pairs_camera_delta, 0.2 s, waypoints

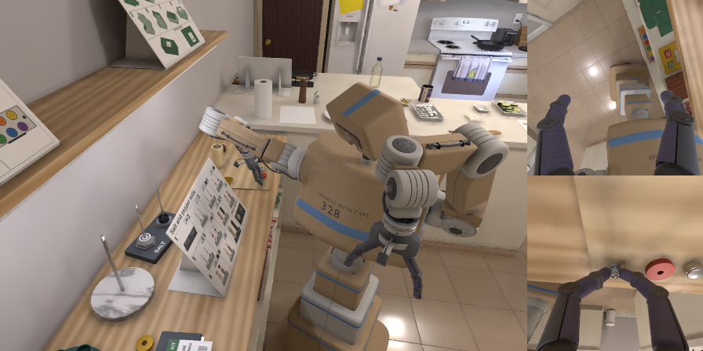R -12 26 1519, 35 79 50, 7 -56 83, 9, tips 0 -13 146, 0 12 146. L 254 217 683, 0 83 56, -83 -31 45, 126, tips 0 75 146, 0 -74 147. Base. Camera 902, 1 -83 -56

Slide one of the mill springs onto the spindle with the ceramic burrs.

R: position x=+0 y=-7 z=-5 grip=-9 thumb thumb_x=+0 thumb_y=+6 thumb_z=-2 index index_x=+0 index_y=-9 index_z=-4 | L: position x=+0 y=+0 z=+0 | base forward=+0 left=+0 turn_left=+0.0
